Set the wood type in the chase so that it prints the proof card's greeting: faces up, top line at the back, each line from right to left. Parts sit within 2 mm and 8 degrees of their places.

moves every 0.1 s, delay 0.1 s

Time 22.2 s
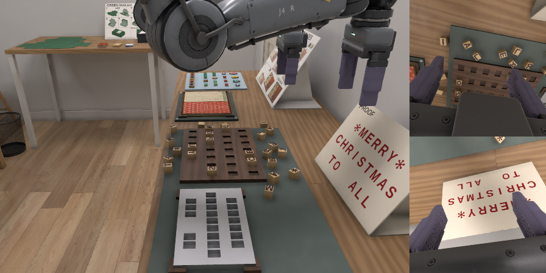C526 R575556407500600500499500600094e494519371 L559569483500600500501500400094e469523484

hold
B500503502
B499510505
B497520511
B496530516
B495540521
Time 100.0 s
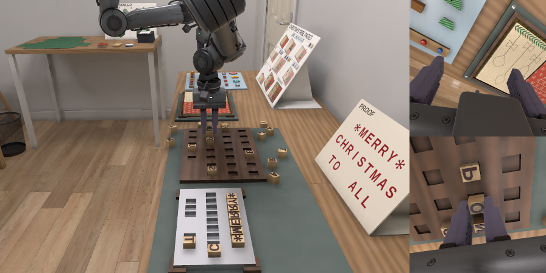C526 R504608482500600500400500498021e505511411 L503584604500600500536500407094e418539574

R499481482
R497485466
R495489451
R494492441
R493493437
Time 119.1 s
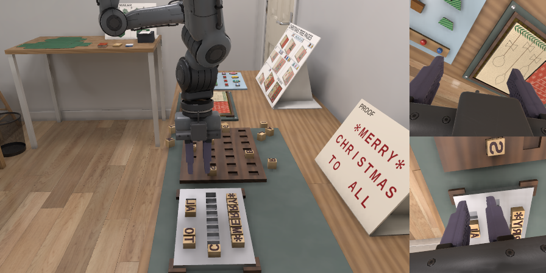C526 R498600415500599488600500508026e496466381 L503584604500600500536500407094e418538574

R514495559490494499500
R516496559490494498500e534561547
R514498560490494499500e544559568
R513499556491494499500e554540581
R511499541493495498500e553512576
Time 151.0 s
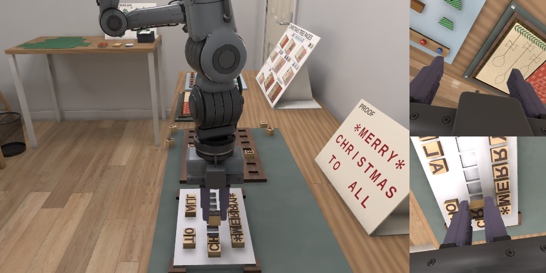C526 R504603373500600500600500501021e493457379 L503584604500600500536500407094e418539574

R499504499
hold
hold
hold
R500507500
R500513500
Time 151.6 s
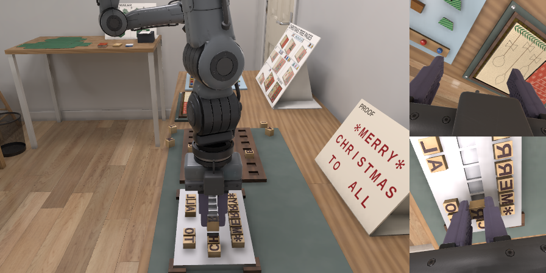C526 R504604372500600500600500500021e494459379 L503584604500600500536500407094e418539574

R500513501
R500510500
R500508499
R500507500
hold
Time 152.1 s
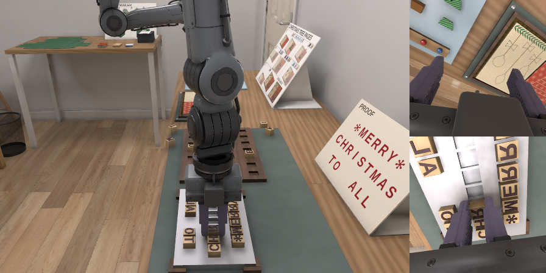C526 R504610372500600500600500500021e495465380 L503584604500600500536500407094e418539574

hold
hold
R500500500500500500510
R500500500500500500509
hold
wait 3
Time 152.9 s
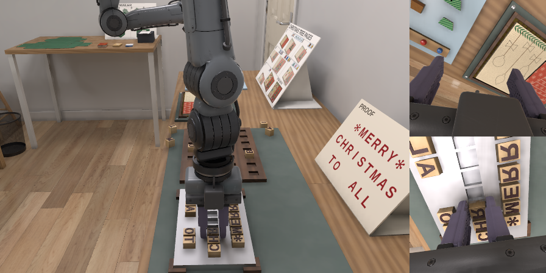C526 R504611372500600500600500500031e496466380 L503584604500600500536500407094e418539574

R500499501
R500491501
R502483503
R505482513
R509485528500499500500
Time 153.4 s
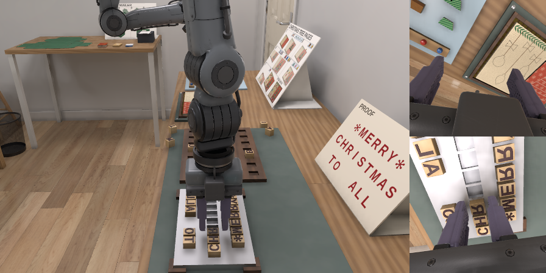C526 R504606374500600500600500500030e495462380 L503584604500600500536500407094e418539574

R514489544
R518491553500499500500
R520493559500498500500
R520494560
R520496560500499500500
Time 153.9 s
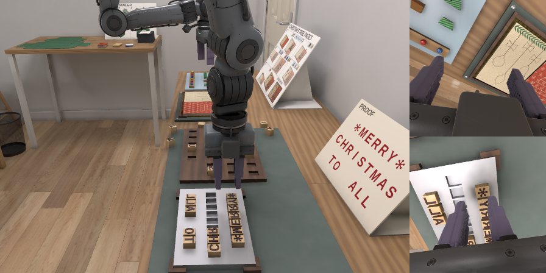C526 R513601400500600500600500503030e495460380 L503584604500600500536500407094e418539574

R520497560500498500500
R520498560e521522514
R520498560500499500500
R522499560500499500500
R519500559500498501500
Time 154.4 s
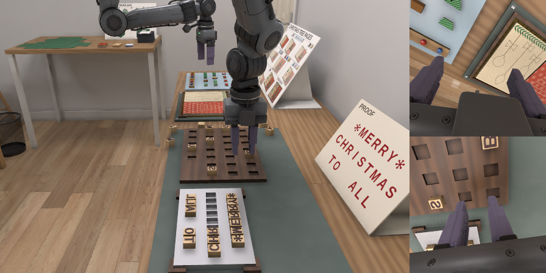C526 R525599433501600500600499506030e505471386 L503584604500600500536500407094e418538574

R520500560
R520501560500499500500
R520502560500499500500
R520502560500498500500
R521503560
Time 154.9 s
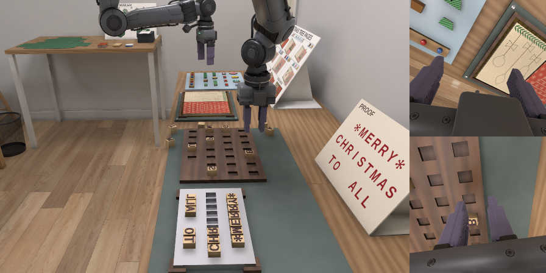C526 R536600466500600500600500508030e520486404 L503584604500600500536500407094e418538574

R520504559500499500500
R519506559500498500500
R519508557
R515509547
R511510534500499500500
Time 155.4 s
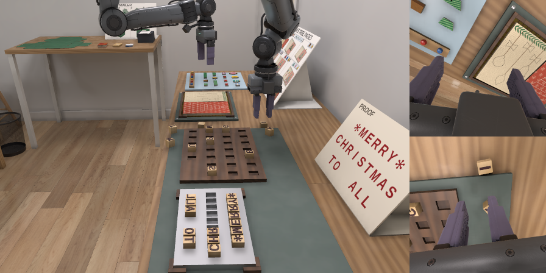C526 R547603498500600500599500511030e531498432 L503584604500600500536500407094e418538574

R507512519
R503511509
R501507502500500499500
hold
hold
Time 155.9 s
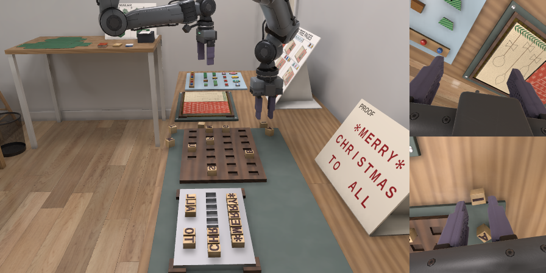C526 R550608506500600500599500512030e532501444 L503584604500600500536500407094e418538574

hold
hold
R500509500
R500517500
R499516500
R500511500500500500482
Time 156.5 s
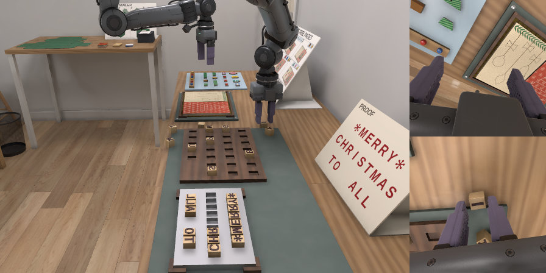C526 R550613506500600500599500512030e532503445 L503584604500600500536500407094e418538574

hold
hold
R500500500
hold
hold
R500498500
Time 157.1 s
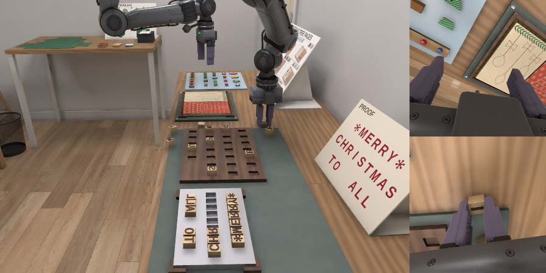C526 R550615506500600500599500512021e531504446 L503584604500600500536500407094e418538574

R500488500
R500477500
R500473497500502500500
R497475491500506500500
R491481477500517501500
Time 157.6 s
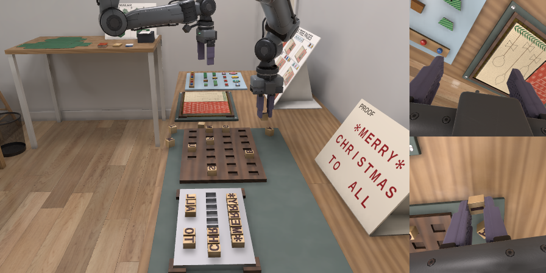C526 R550605505501600500600499509021e533501443 L503584604500600500536500407094e418538574

R486487461500528501500
R482491448500537500500
R479493441500543500500
R478495439500545500500
R478496438500545500500
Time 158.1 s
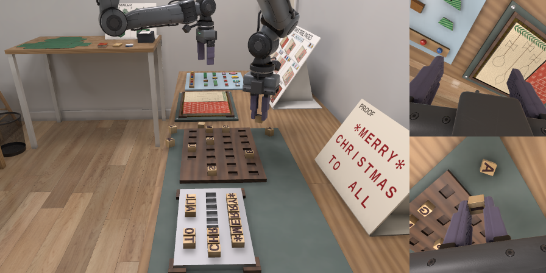C526 R541598480500600500585500448021e525496418 L503584604500600500536500407094e418538573

R479497438500545500500
R479498438500545501500
R478499439500545500500
R478499439500545500500
R478500438501545500500
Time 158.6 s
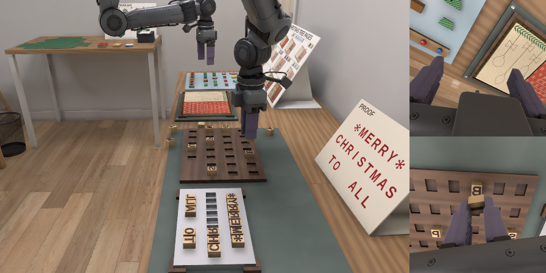C526 R528597446500600499516499401021e509483392 L503584604500600500536500407094e418538573

R479500438501545500500
R478501438500545500500
R479502439500545500500
R479503439500545500500
R478503438500545500500
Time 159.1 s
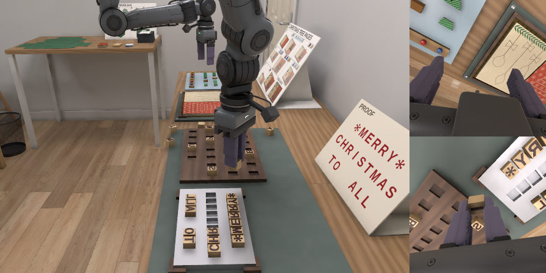C526 R516598412500600500435500424021e498463381 L503584604500600500536500407094e418538573

R478505439500544500500
R480506442500541500500
R483507453500534500500
R487509466499526500500
R492510480499516500500
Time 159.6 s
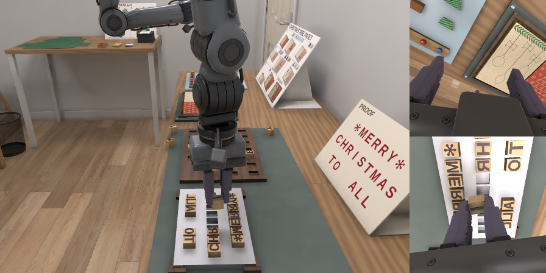C526 R505601382500600500401500488021e495456379 L503584604500600500536500407094e418538574

R497509491500507500500
R499506496
hold
hold
hold
R500506500
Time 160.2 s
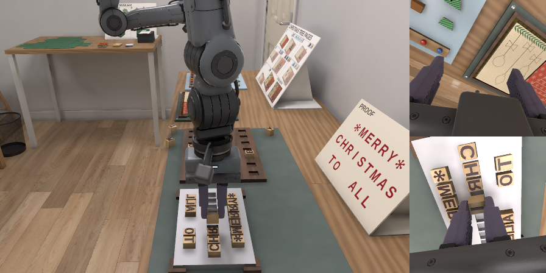C526 R504604378500600500400500499021e494459379 L503584604500600500536500407094e418538574

R500513500500501500500
R500513501
R500510501
R500508499
R500507500
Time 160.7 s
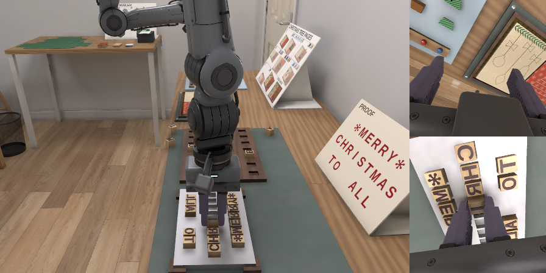C526 R504609378500600500400500500021e495464380 L503584604500600500536500407094e418538574

R500504500
hold
hold
R500501500500500500510
R500501500500500500509
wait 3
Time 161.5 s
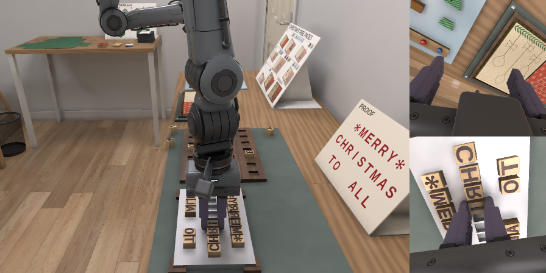C526 R504611378500600500400500500021e495466380 L503584604500600500536500407094e418538574

hold
R500498500
R500490500
R500482502
R500479511
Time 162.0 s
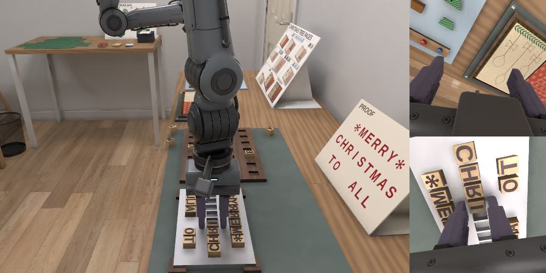C526 R504610378500600500400500500030e495464380 L503584604500600500536500407094e418538574

R500480523
R501484539
R501488552
R501492559
R501497561
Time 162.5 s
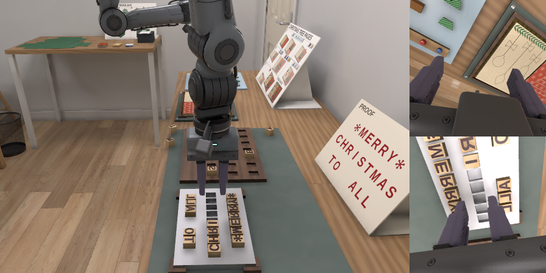C526 R504600394500600500400500500030e495456379 L503584604500600500536500407094e418538574

R500502560
R501507557
R501512545
R501514532e509526509
R500514517
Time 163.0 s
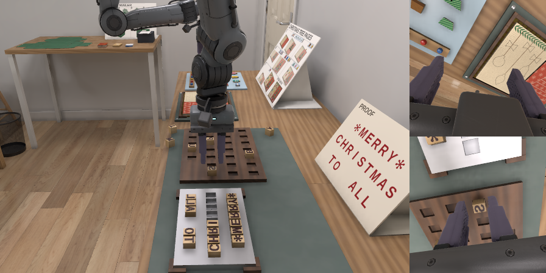C526 R505602425500600500400500500030e497469382 L503584604500600500536500407094e418538574

R501513507
R498508500
hold
hold
R500500500
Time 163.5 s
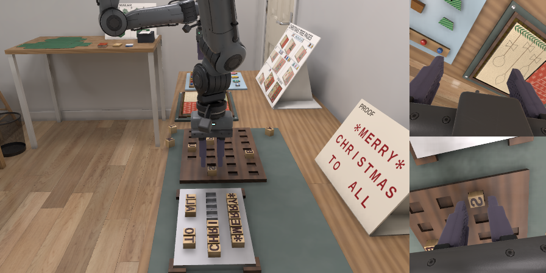C526 R505607429500600500400500500030e500475384 L503584604500600500536500407094e418539574

R500501500
R501506500
R501511500
R500511500
R499507500500499500482
R500503500
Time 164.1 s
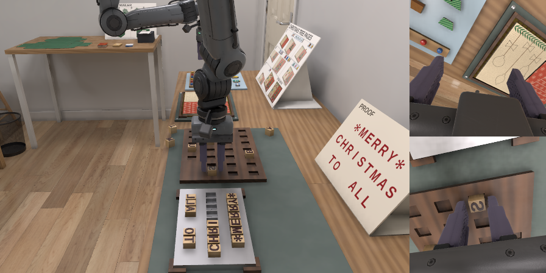C526 R505611429500600500400500500030e500478385 L503584604500600500536500407094e418539574

R500501501500500500500
hold
R500500500
hold
R500498500
